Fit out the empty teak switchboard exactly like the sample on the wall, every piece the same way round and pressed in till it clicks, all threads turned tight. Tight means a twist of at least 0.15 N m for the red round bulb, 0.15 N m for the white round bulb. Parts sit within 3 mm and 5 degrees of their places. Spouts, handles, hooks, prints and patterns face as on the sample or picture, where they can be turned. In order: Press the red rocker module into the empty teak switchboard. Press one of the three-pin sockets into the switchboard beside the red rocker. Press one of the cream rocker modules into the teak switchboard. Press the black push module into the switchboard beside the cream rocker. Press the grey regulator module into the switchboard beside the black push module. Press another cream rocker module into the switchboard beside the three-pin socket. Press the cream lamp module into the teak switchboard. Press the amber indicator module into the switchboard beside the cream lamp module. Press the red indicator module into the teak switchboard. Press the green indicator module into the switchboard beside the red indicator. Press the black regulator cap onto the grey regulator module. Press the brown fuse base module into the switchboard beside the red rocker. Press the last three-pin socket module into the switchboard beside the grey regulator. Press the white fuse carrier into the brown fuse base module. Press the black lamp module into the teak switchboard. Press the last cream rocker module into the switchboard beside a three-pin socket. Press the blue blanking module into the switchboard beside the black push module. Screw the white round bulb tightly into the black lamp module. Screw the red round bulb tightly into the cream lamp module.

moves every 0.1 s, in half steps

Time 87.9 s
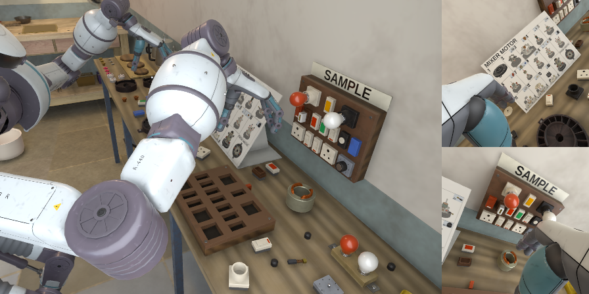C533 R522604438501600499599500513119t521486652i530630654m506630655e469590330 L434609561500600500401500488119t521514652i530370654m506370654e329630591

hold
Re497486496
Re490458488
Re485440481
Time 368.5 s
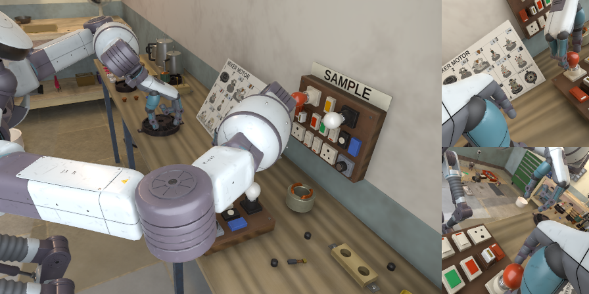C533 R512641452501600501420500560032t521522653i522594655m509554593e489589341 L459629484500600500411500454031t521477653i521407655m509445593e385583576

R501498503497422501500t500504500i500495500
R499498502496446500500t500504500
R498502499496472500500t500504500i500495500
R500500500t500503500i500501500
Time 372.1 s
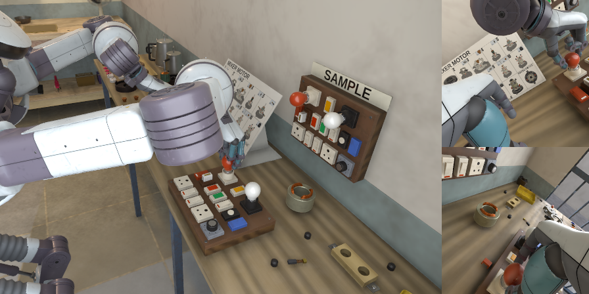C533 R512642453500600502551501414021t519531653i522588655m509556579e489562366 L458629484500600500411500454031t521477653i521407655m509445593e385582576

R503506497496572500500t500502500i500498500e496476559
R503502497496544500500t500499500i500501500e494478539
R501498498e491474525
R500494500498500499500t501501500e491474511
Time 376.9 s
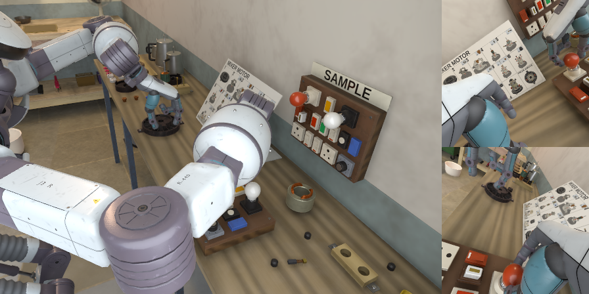C533 R512642452500600499486501599021t521530653i522588654m509555582e481587322 L458629484500600500411500454031t521477653i521407655m509445593e385582576

R502514501503574499500
R500514500502572501500m500501498
R500514500500572500500
R500514500500572500500
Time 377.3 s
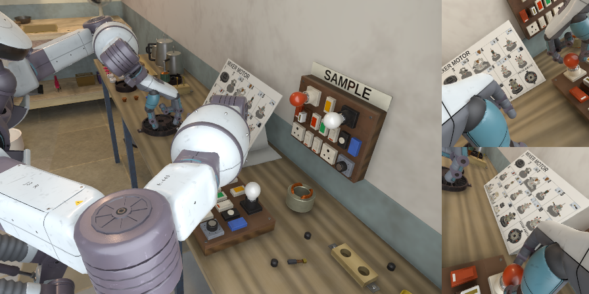C533 R512642452500600500536500593021t521530653i522588654m509555579e477583316 L459629484500600500411500454031t521477653i521407655m509445593e385582576

R500514500500574500500e507512510
R500514500500580500500e515516524
R502516501498586499500
R501516503497594501500
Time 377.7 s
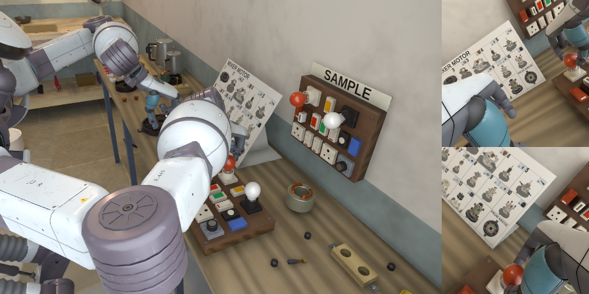C533 R512642452500600501580500560021t521530653i522587654m509556579e479583320 L459629484500600500411500454031t521477653i521407655m509445593e385582576

R501516503497600501500e538484582
R502516501496598500500e539480594
R502516501496592500500e536480597
R502516501496584500500e531484593
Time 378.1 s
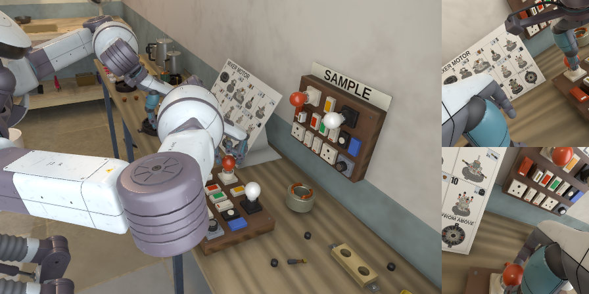C533 R512642452500600501600500505021t521530653i522587654m509556579e486579336 L459629484500600500411500454031t521477653i521407655m509445593e385582576

R502516501496576500500e526492588
R502516501496570500500e520482583
R502516501496566500500e511460579
R502516501497566501500e501434577
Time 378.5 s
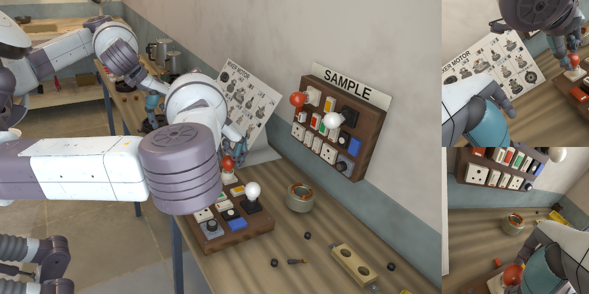C533 R512642452501600501587500450021t520530653i522587654m509556579e490574351 L459629484500600500411500454031t521477653i521407655m509445593e385582576

R503516499497566501500e499444572
R503516499497564503500e498454569
R503516499497564503500e499470565
R503516499497564501500e495464561
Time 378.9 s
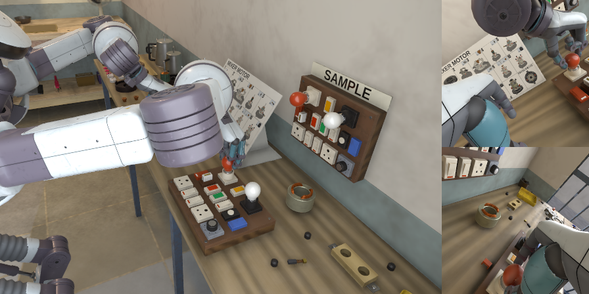C533 R512642452500600501556500417021t520529653i522587654m509556579e489563364 L459629484500600500411500454031t521477653i521407655m509445593e385582576

R503516499497564501500t502520495i503480495e495472555
R503512499497554501500t501509499i501492499e495478546
R503508499499542502500t500499500i500501500e493476536
R503504499499526502500e493480521
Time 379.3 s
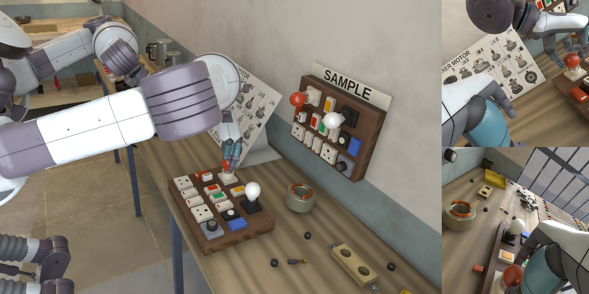C533 R512642452501600500522500402023t520528653i522588654m509556579e487557373 L459629484500600500411500454031t521477653i521407655m509445593e385582576

R502500501i500501500
R500498500499490502500t501500500i500501500
R500498500500468500500t501499500i499502500
R498500499500440500500t501495500i499505500m500499503
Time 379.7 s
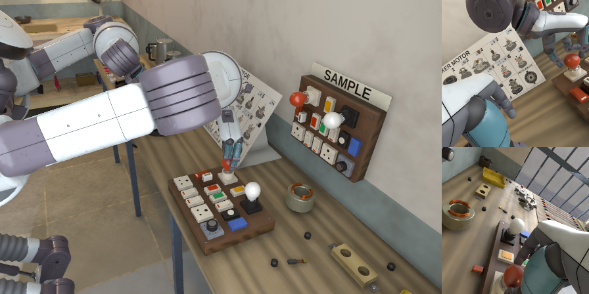C533 R513642452500600500526500404026t520526653i522590654m509556579e487556373 L459629484500600500411500454031t521477653i521407655m509445593e385582576

R498500499500414500500t501494500m500499507
R498500499501398498500t501496500i500502500m500500507
R498500499503394499500t501499500m500500508
R498500499503392499500m500500507e497548385
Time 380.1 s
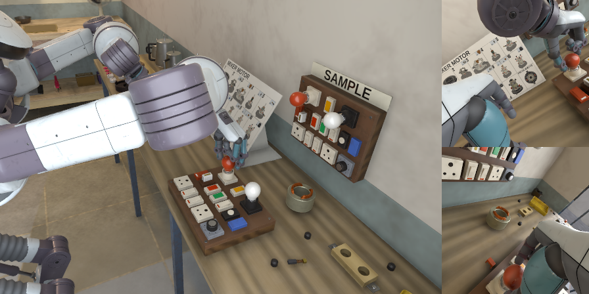C533 R512642452500600499580500440032t521522653i522594654m509555586e485556359 L459629484500600500411500454031t521477653i521407655m509445593e385582576

R501500498503392499500m500499506
R501502498504394500500m500500504e485568371
R500498500504394500500e478572372
R499498497504396500500
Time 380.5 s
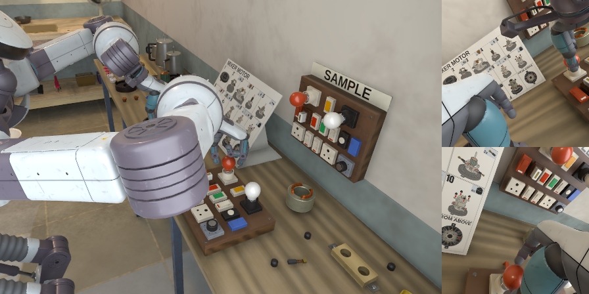C533 R512642452500600499599500510031t521522653i522593655m509554592e483568336 L459629484500600500411500454031t521477653i521407655m509445593e385582576

R499498497504400500500
R501500498504408500500e470536421
R503500499504416500500
R503500499504422502500
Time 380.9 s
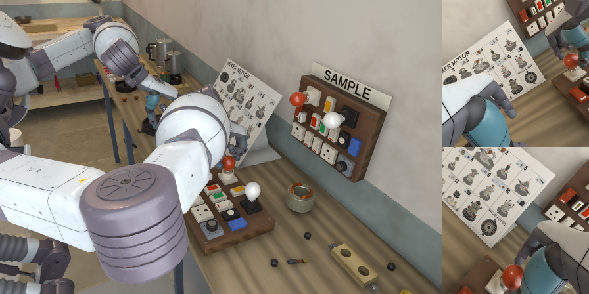C533 R512642452501600499573500569031t521522653i522593655m509555593e478576320 L459629484500600500411500454031t521477653i521407655m509445593e385582576

R501500498504426502500e489520475
R503500499504428502500
R502498501504430502500
R502498501501428503500e514546508
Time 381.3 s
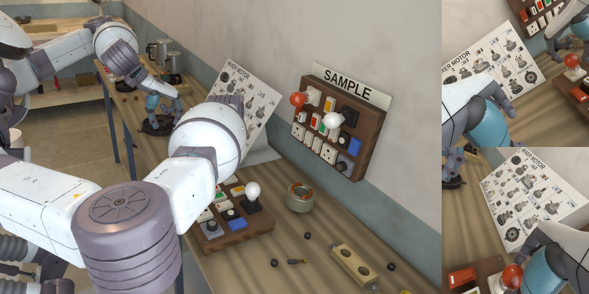C533 R512642452501600499529500596031t521522653i522593655m509555593e477581317 L459629484500600500411500454031t521477653i521407655m509445593e385582576

R502500501501428503500
R503502499501426503500
R503500499501420503500e528528545
R500500500501412503500
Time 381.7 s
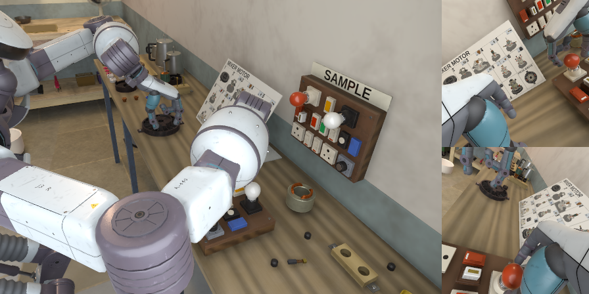C533 R512642452501600500477501597031t521522653i522593655m509555593e481589322 L459629484500600500411500454031t521477653i521407655m509445593e385582576

R499500502499406502500e538516578
R501502503499400502500
R501500503499394502500e538506602
R499504502499394502500
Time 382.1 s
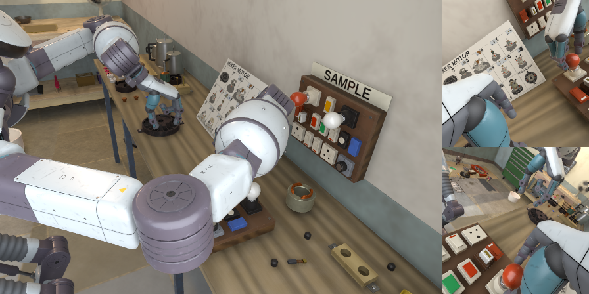C533 R512642451501600501420500560031t521522653i522593654m509555593e489592339 L459629484500600500411500454031t521477653i521407655m509445593e385582576

R500498504497408501500t500504500i500497500e526496595
R499502502496432500500t500505500i500496500
R500498500496460500500i500496500
Rt500504500i500499500
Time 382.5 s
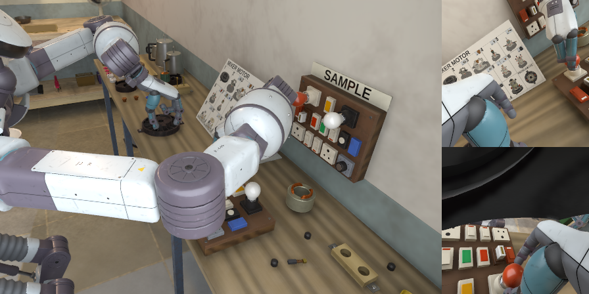C533 R512642452500600501401500516027t522526653i522591655m509555593e493592353 L459629484500600500411500454031t521477653i521407655m509445593e385582576

R500500500498496499500t500504500i500501500
hold
R500500500500500500500t500504500
R500502500500508500500t500504499i501494499
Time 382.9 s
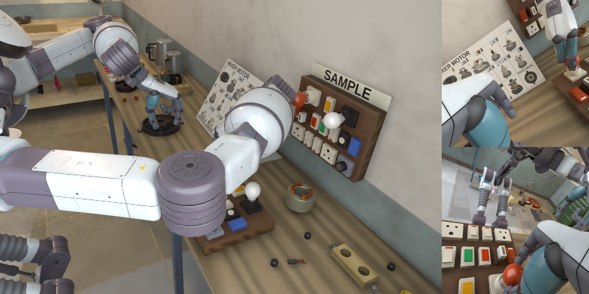C533 R512642452500600500401500512024t522529653i522592655m509555593e493592354 L459629484500600500411500454031t521477653i521407655m509445593e385582576

R498506499500520500500t501513497i502485497m500500496
R498510499500538500500t501521494i503478495e492500464
R500512500500552500500t502522494i503478495e488502449
R500512500499560502500t503523494m500500496e486504443
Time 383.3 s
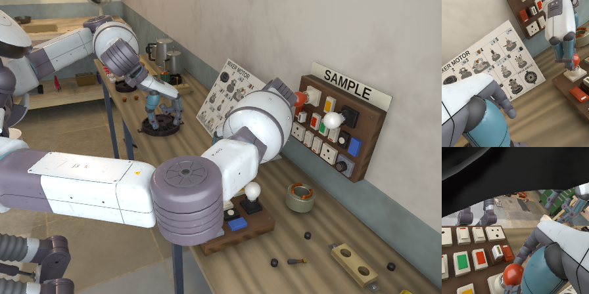C533 R512643452501600500406501535021t521530653i522589654m509555589e491592348 L459629484500600500411500454031t521477653i521407655m509445593e385582576

R500512500501562503500m500500496e481504435
R500512500502564501500t503522495m500500496e480500436
R500512500502564501500m500500496e475500432
R500512500502564501500e476498437
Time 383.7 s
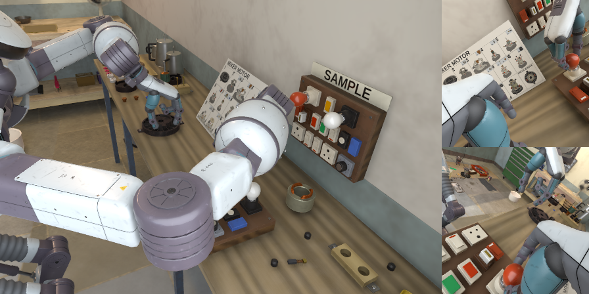C533 R512643452500600499426501568021t521530653i523588654m509555585e487591336 L459629484500600500411500454031t521477653i521407655m509445593e385582576

R502512501502562501500m500500496
R500512500500562500500
R502512501500562500500m500501497
R500512500502564501500e475484452
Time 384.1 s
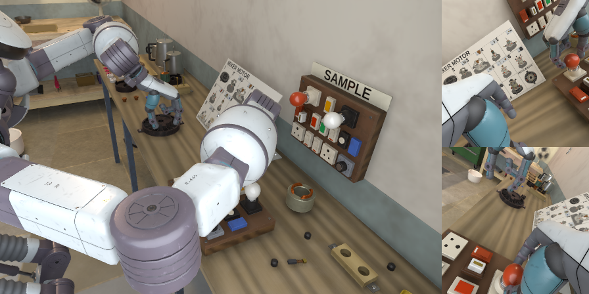C533 R512643452500600499467501594021t522530653i523588654m509555580e483590325 L459629484500600500411500454031t521477653i521407655m509445593e385582576

R500510500502564501500
R502512501502562501500
R502512501500562500500
R502512501500562500500
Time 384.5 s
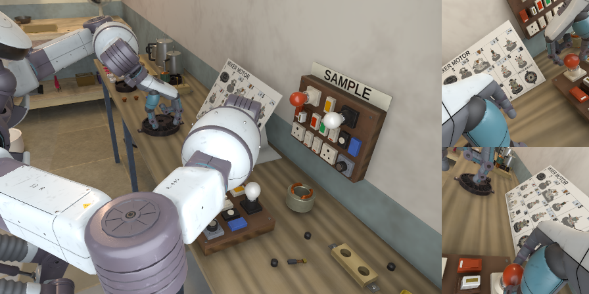C533 R512643452500600499510501599021t522530653i523588654m509556579e479586318 L459629484500600500411500454031t521477653i521407655m509445593e385582576

R502512501500564500500e489478486
R502512501500564500500e494478495
R501512503500562500500e499484502
R502512501500562500500e503486508
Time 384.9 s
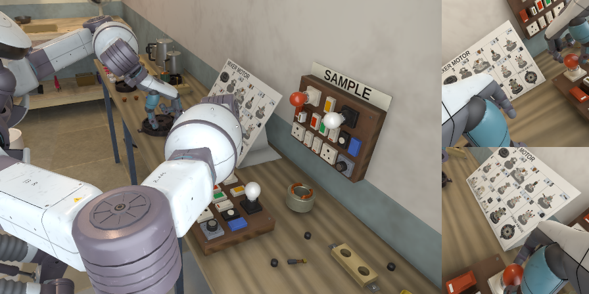C533 R512643452500600500552500586022t521530653i523588654m509556579e477581317 L459629484500600500411500454031t521477653i521407655m509445593e385582576

R502512501500564500500
R502512501498564499500
R502512501498564499500
R502512501498562499500e520482548
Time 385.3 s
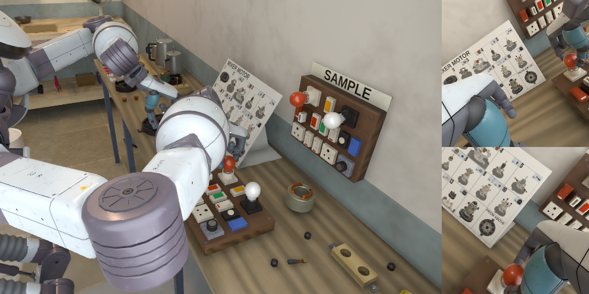C533 R512643452500600501583500555022t521530653i523588654m509556579e479579321 L459629484500600500411500454031t521477653i521407655m509445593e385582576

R502512501498562499500e521476555
R502512501497564501500t504523495i502480496m500500499
R502512501497564501500
R502512501497564501500
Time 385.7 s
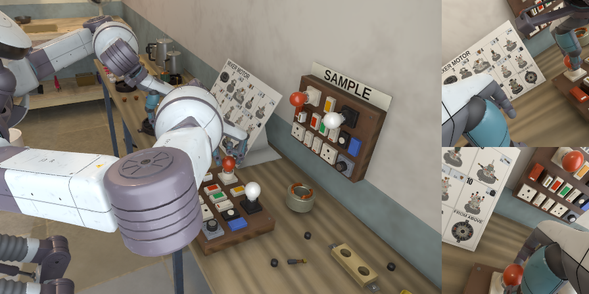C533 R512643452500600501599500514022t521530653i522588654m509556579e483575332 L459629484500600500411500454031t521477653i521407655m509445593e385582576

R503512499496564500500e524484570
R503512499496564500500e522486573
R503512499496564500500e520490573
R503512499497554501500t506524494e516496562
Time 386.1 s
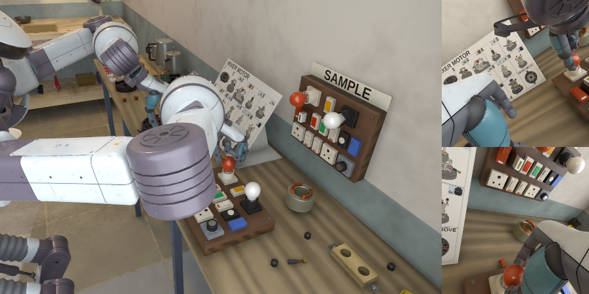C533 R512643453500600501596500471022t519529653i522588654m509556578e488572345 L459629484500600500411500454031t521477653i521407655m509445593e385582576

R501512498497538501500e511498544
R503502499500496500500e499500497
hold
hold
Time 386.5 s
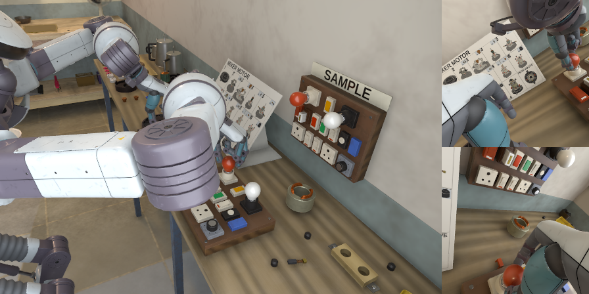C533 R512642452500600501594500465022t521529653i522587654m509556578e488572347 L459629484500600500411500454031t521477653i521407655m509445593e385582576

hold
hold
R502500501500500500500
hold
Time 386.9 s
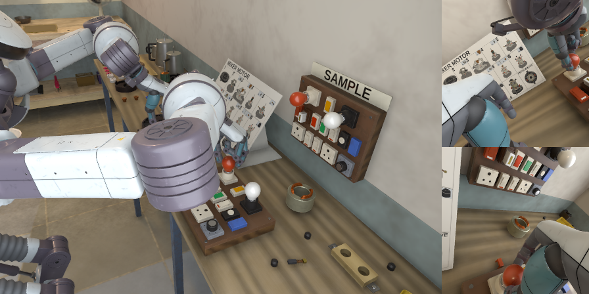C533 R512642452500600501594500465022t521529653i522588654m509556578e488572347 L459629484500600500411500454031t521477653i521407655m509445593e385582576

R502502501
hold
Rt506523494i502482496
Rt503511498i501491498
R502502501500502500500t500499500i500499500
Ri500501500
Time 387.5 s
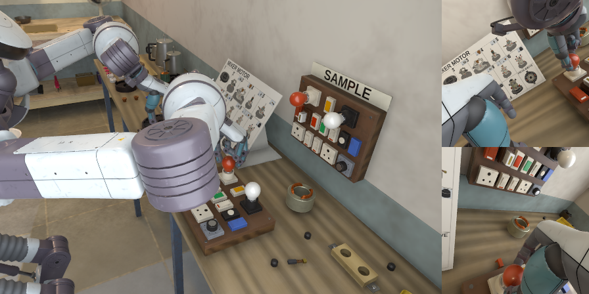C533 R512642452500600501594500465024t521528653i522588655m509556578e488572347 L459629484500600500411500454031t521477653i521407655m509445593e385582576

hold
Rt501500500i500501500
Rt501499500i500501500
Rt500495500i499505500m500500502
Rt500493500i499507500m500499507
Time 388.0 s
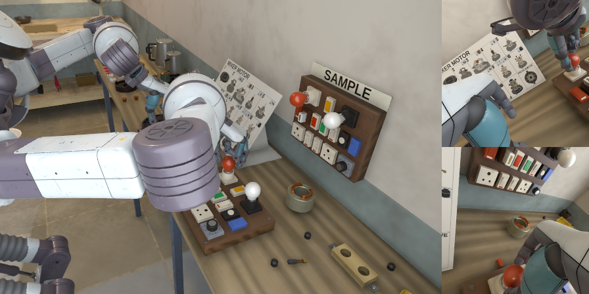C533 R512643452500600501593500464029t521524653i522592655m509556579e488572347 L459629484500600500411500454031t521477653i521407655m509445593e385582576

Rt500495500i499505500
Rt501498500i500501500m500500507
Rm500500507
Rt500501500m500500507
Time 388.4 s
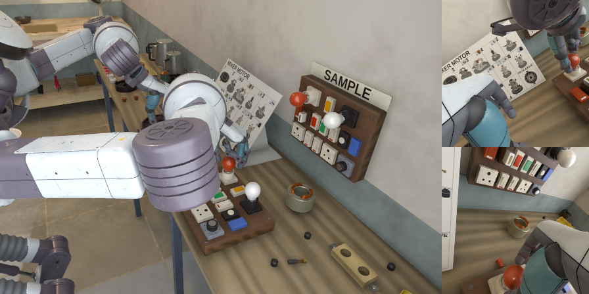C533 R512643452500600501593500464033t521521653i521595655m509555589e488572347 L459629484500600500411500454031t521477653i521407655m509445593e385582576

R500492500t500501500i500499500
R500482500t500500499i500501500
R501460498t500496500i500504500
R501438492e489472491
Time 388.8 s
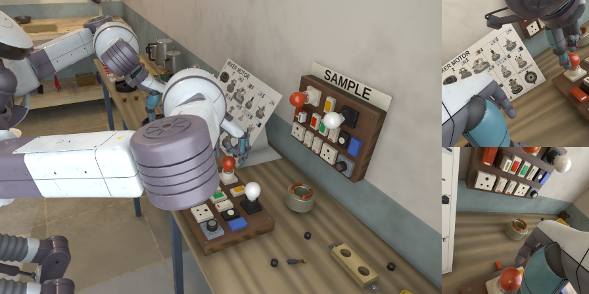C533 R513637452500600501593500464035t521520653i521597655m509555592e488571347 L459629484500600500411500454031t521477653i521407655m509445593e385582576

R506436472
R511452446
R520476410e471508413
R530490384e460518388
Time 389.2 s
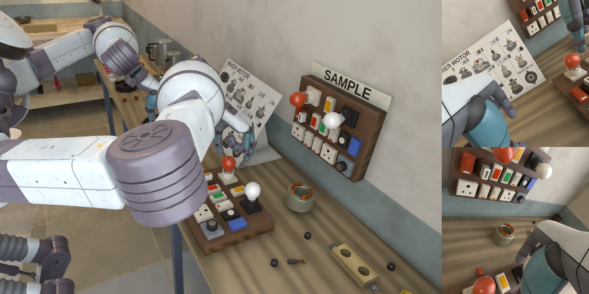C533 R516629439500600501593500464038t521518653i521598655m509555592e483568336 L459629484500600500411500454031t521477653i521407655m509445593e385582576

R533500368e450532375
R532500363e442540374
R531500361e435538381
R533500362
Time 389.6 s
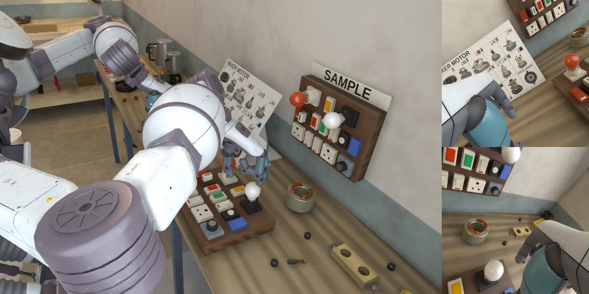C533 R522628411500600501593500464038t521518653i521598655m509555592e472575310 L459629484500600500411500454031t521477653i521407655m509445593e385582576

R531500365498500499500e432560397
R531502365
R528502377
R523500399
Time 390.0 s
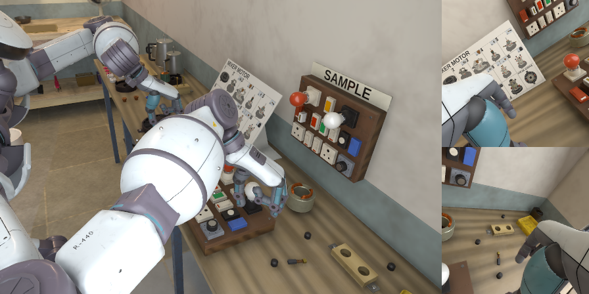C533 R528629385500600501593500465038t521518653i521598655m509555592e457587291 L459629484500600500411500454031t521477653i521407655m509445593e385582576

R515502432
R509504465
R506504487
hold
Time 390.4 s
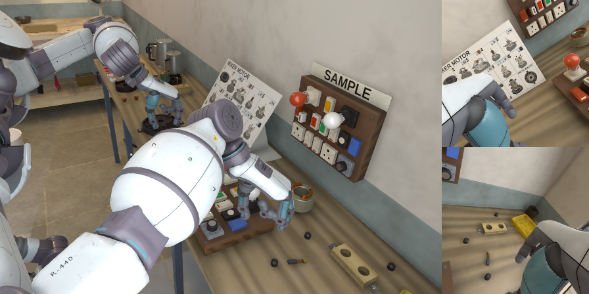C533 R530629378500600500593500464038t521518653i521598655m509555592e451591285 L459629484500600500411500454031t521477653i521407655m509445593e385582576

R500500500
hold
hold
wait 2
R499500502
